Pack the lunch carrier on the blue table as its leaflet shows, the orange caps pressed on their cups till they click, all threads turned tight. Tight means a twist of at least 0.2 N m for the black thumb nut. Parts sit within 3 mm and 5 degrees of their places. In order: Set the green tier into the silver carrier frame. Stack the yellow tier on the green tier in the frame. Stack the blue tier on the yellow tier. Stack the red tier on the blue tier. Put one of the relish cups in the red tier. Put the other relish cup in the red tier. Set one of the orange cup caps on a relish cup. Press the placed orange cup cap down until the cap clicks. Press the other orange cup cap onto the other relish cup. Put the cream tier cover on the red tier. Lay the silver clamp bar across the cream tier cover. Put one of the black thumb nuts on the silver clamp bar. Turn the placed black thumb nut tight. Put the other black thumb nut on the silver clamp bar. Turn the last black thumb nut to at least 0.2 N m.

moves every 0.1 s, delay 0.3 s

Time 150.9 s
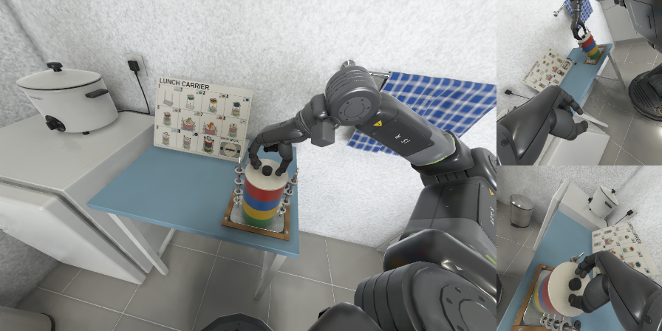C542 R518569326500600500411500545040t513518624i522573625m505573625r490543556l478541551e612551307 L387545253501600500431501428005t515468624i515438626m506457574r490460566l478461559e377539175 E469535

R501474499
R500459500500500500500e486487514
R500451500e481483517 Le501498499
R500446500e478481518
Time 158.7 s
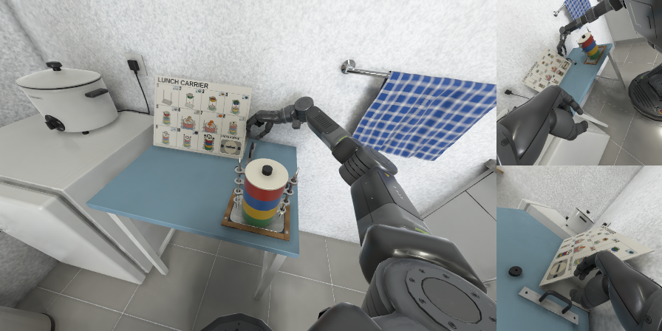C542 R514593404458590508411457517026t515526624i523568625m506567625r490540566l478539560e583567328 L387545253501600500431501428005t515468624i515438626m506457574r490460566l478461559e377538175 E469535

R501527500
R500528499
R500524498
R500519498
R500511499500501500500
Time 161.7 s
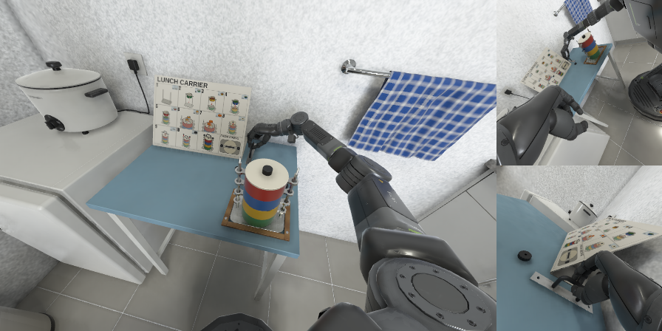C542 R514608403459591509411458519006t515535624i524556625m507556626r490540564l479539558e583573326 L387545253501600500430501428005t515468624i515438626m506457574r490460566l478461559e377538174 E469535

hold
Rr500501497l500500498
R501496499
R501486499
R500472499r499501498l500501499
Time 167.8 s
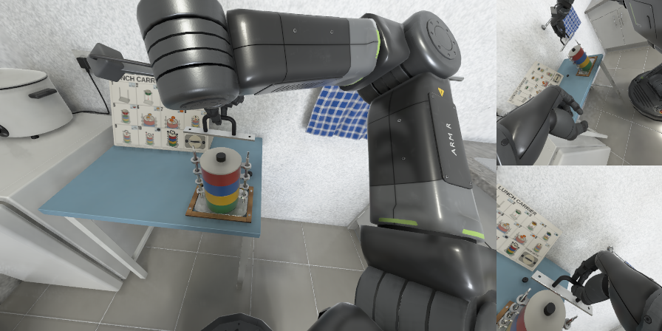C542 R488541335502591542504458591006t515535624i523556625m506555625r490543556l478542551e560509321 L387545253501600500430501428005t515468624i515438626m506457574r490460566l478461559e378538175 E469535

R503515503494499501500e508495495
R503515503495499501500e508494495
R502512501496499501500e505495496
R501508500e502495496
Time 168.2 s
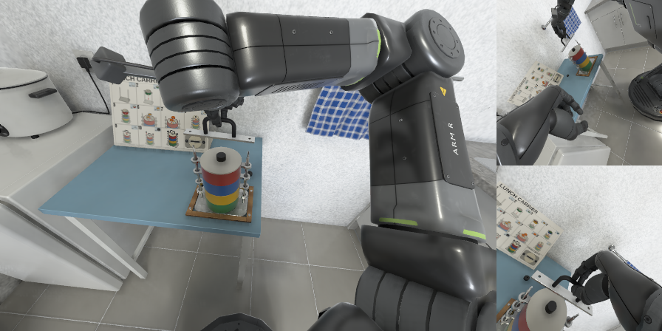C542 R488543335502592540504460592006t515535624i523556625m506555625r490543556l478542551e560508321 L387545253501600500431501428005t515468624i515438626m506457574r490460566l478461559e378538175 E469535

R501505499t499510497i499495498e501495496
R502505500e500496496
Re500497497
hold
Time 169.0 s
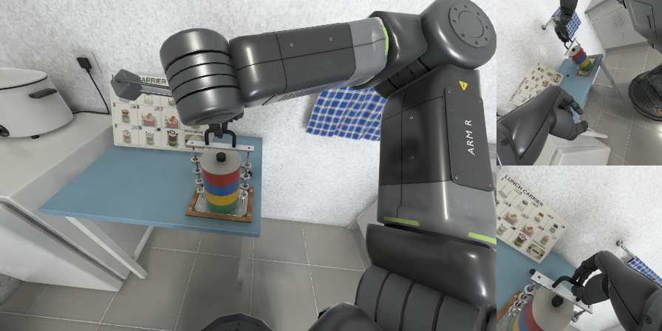C542 R488551336501594535503465594006t514535624i523555625m506555625r490543556l478542551e563505318 L387545253501600500431501428005t515468624i515438626m506457574r490460566l478461559e378538175 E469535

hold
R503499500
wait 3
R501500499499502500500e498497498
R501500499498503501500e497494496
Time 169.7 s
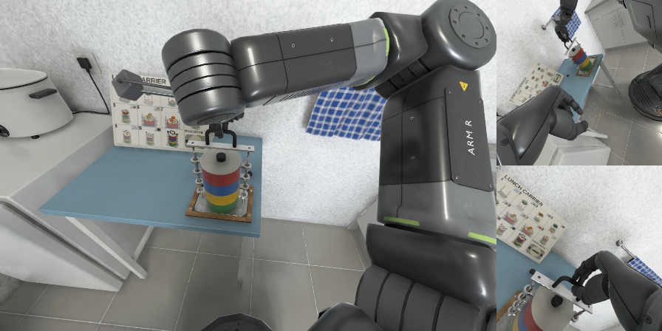C542 R488551336501594535503465594006t514535624i523555625m506555625r490543556l478542551e563506318 L387545253501600500430501428005t515468624i515438626m506457574r490460566l478461559e378538175 E469535

R501500499e498492494
Re500493494
R502501499
R502501500
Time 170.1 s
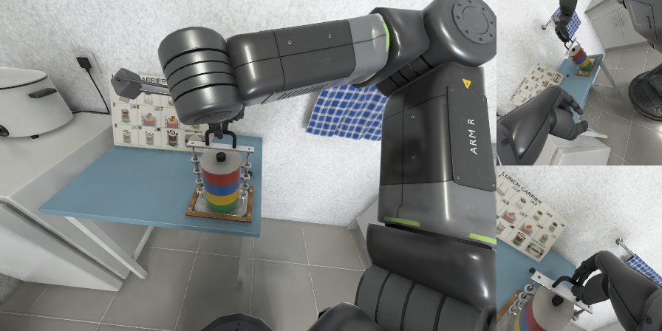C542 R488551336501594533506467594006t514535624i523555625m506555625r490543556l478542551e563505317 L387545253501600500431501428005t515468624i515438626m506457574r490460566l478461559e378538175 E469535

R502502500
R502502500
R501502500t501510497
R501502500
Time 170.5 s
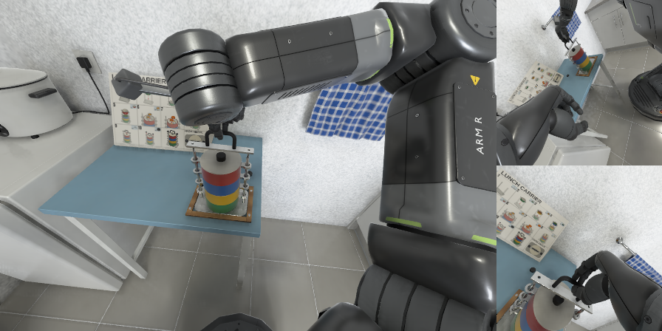C542 R488551336501594533506467594006t514535624i523555625m506555625r490543556l478542551e563503316 L387545253501600500431501428005t515468624i515438626m506457574r490460566l478461559e378538175 E469535

hold
hold
hold
R503498500500501502500
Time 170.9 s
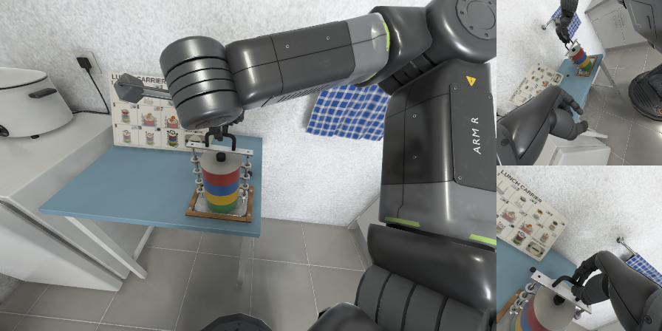C542 R488553336501594533506467594006t514535624i523555625m506555625r490543556l478542551e562503317 L387545253501600500431501428005t515468624i515438626m506457574r490460566l478461559e378538175 E469535

R505497500499502503500
hold
R503498500500501500500
hold
R501500500500500498500
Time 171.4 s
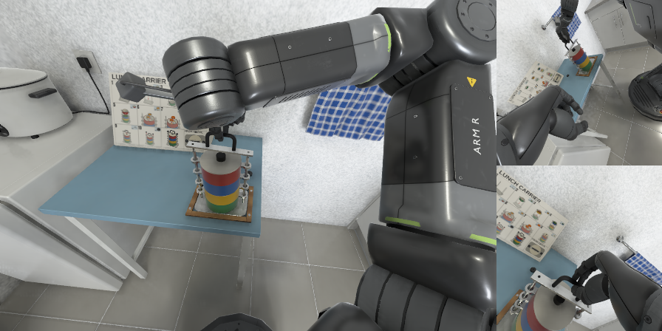C542 R489553336499595533508468594006t515535624i523555625m506555625r490543556l478542551e564504317 L387545253501600500430501428005t515468624i515438626m506457574r490460566l478461559e378538175 E469535

R500500500500500497500
R500500499500500497500
R500500499500500498500
R501500499499500498500
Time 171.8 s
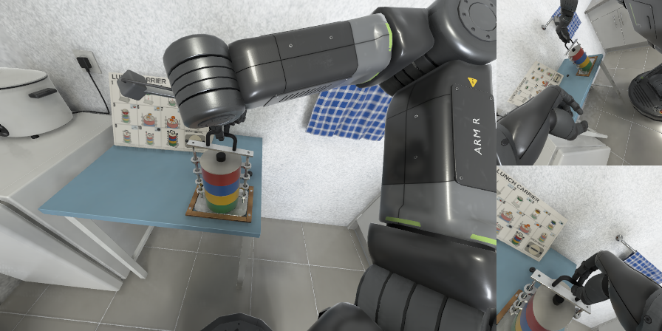C542 R489553336500595532508468594006t515535624i523555625m506555625r490543556l478542551e563504317 L387545253501600500430501428005t515468624i515438626m506457574r490460566l478461559e378538175 E469535

R501500500
R501500500500500499500
hold
R502499499
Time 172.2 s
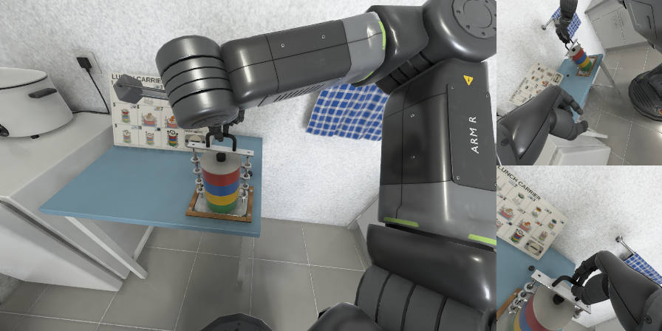C542 R489553336503595532507468594006t515535624i523555625m506555625r490543556l478542551e561503317 L387545253501600500430501428005t515468624i515438626m506457574r490460566l478461559e378538175 E469535

hold
hold
hold
R502502499
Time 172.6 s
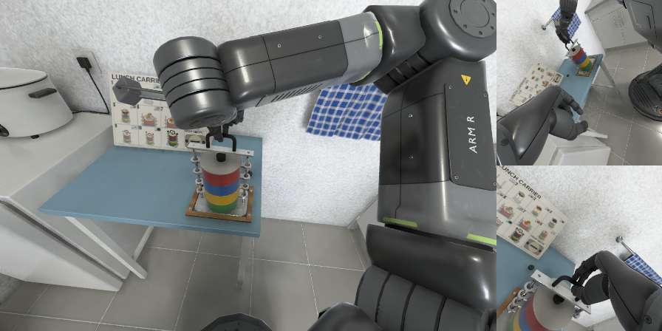C542 R489553336505595532507468594006t515535624i523555625m506555625r490543556l478542551e561503317 L387545253501600500430501428005t515468624i515438626m506457574r490460566l478461559e378538175 E469535

R502505499500500499500
R501508499
R501508499500500499500
R501505499
hold
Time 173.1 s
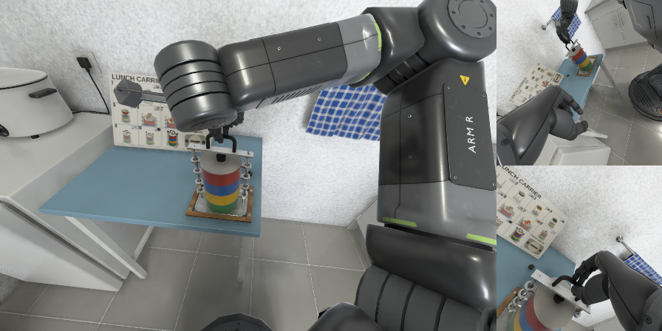C542 R489554336504595532507468594006t515535624i523555625m506555625r490543556l478542551e561503317 L387545253501600500430501428005t515468624i515438626m506457574r490460566l478461559e378538175 E469535

hold
R502500500t500508498i500497499m500496498
Rt500503499i500499499m500498499
Rt500499500i500501500m500501500
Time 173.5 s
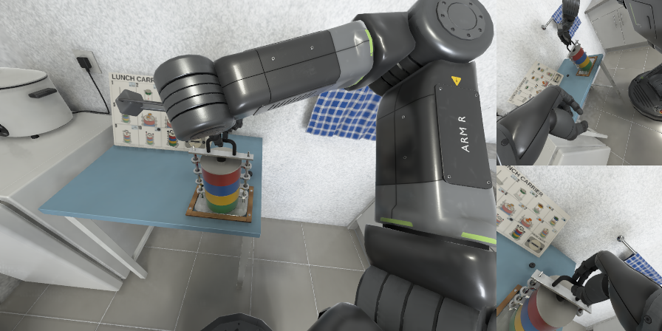C542 R489557336506595532506468594006t515535624i523555625m506555625r490543556l478542551e559504318 L387545253501600500430501428005t515468624i515438626m506457574r490460566l478461559e378538175 E469535

Rt500499500i500501500m500501500
Rt500498500i500502500m500502500
Rt500498500i500503500m500503500
Rt500495500i500507500m500507500r500499501l500499501
Rt500492500i500511500m500511500r500499502l500500503
Rt500494500r500500505l500499504
Rr500499504l501498506
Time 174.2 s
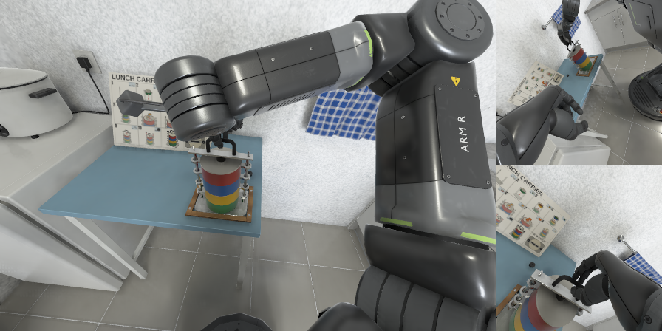C542 R489557336506595532506468594011t515532624i523558625m506558625r490543556l478542551e559504318 L387545253501600500430501428005t515468624i515438626m506457574r490460566l478461559e378538175 E469535

Rm500502500r500498507
Rr500499505l500500502
Rr500500504l500500502
Rr500500502
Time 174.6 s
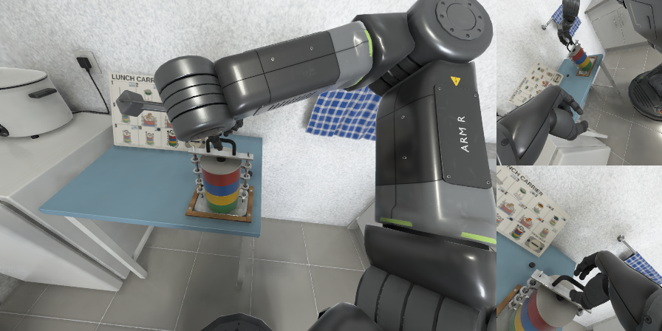C542 R489557336506595532506468594028t515525624i523568625m506568625r490542560l478541555e559504318 L387545253501600500430501428005t515468624i515438626m506457574r490460566l478461559e378538175 E469535

hold
Rl501499501
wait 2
R502487500t500494500i500506501m500506500e503493494
R501474500500499500500
R500464503499496500500i500505500m500505500
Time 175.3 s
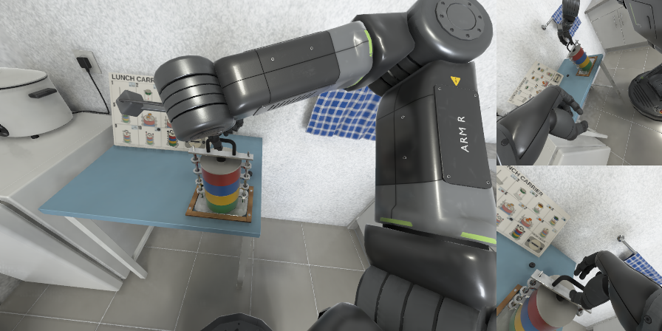C542 R488557336506595532506468594029t515525624i524569625m506569625r490540566l479539560e559504318 L387545253501600500431501428005t515468624i515438626m506457574r490460566l478461559e378538175 E469535

R498465508498491500500
R493478518496483500500
R489495527495475500500
R485511534494469500500e527530515
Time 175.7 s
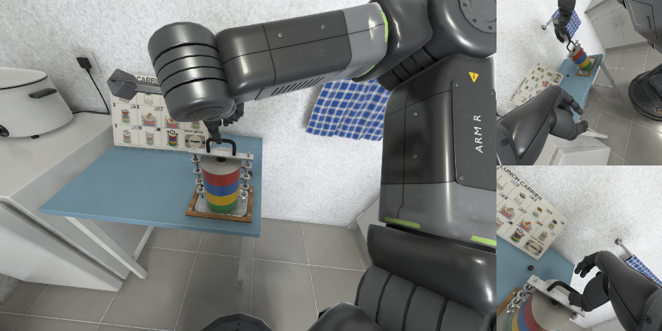C542 R488551336506595532505468595039t515520624i524574626m506574625r490540566l479539560e561502315 L387545253501600500430501428005t515468624i515438626m506457574r490460566l478461559e378538175 E469535

R483520538493464500500e526535516
R481524539492462499500e519536516
R481525539492462498500e509534516
R480525540493462497500
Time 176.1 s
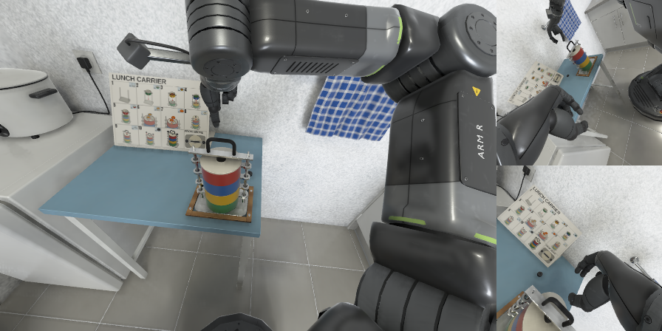C542 R484545344499596527481474595041t515519624i524575625m506575625r490540566l479539560e570508319 L387545253501600500431501428005t515468624i515438626m506457574r490460566l478461559e378538175 E469535

R480526540495462496500
R479529540496462496500
R479534538496463495500
R481540534496466495500
